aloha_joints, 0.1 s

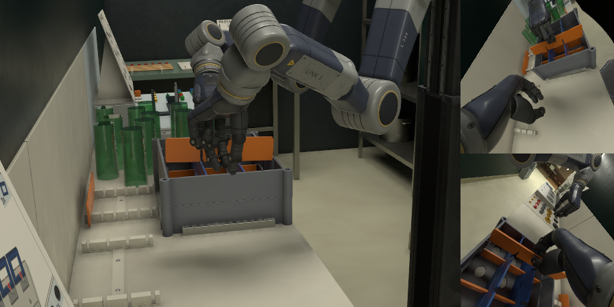R joints 4 27 -34 84 52 -78 -59, 436 69 161, 6 15 -99, -1 99 15, 0, tips 15 41 123, 23 55 125, 6 55 124, -10 42 56, -22 42 51. L joints 31 34 4 79 38 -114 -83, 465 334 192, 0 0 -100, -43 90 0, 15, tips 15 -32 125, 24 -62 126, 7 -62 126, -10 -40 66, -22 -39 60. Torso joints 723. Base. Camera 609 1262 475, -15 -95 -27, -99 17 -3
[0.540, 0.595, 0.071, 1.382, 0.663, -1.996, -1.450, 0.16, 0.015, -0.032, 0.125, 0.024, -0.062, 0.126, 0.007, -0.062, 0.126, -0.010, -0.040, 0.066, -0.022, -0.039, 0.060, 0.063, 0.466, -0.589, 1.467, 0.911, -1.368, -1.025, 0.00, 0.015, 0.041, 0.123, 0.023, 0.055, 0.125, 0.006, 0.055, 0.124, -0.010, 0.042, 0.056, -0.022, 0.042, 0.051, 0.723, 0.000, 0.000, 0.000]

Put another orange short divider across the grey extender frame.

[0.540, 0.595, 0.071, 1.382, 0.663, -1.996, -1.450, 0.15, 0.015, -0.032, 0.124, 0.024, -0.062, 0.126, 0.007, -0.062, 0.126, -0.010, -0.040, 0.065, -0.021, -0.039, 0.059, 0.065, 0.456, -0.591, 1.465, 0.907, -1.363, -1.035, 0.00, 0.016, 0.053, 0.118, 0.022, 0.048, 0.122, 0.005, 0.050, 0.122, -0.011, 0.042, 0.056, -0.022, 0.042, 0.050, 0.723, 0.000, 0.000, 0.000]
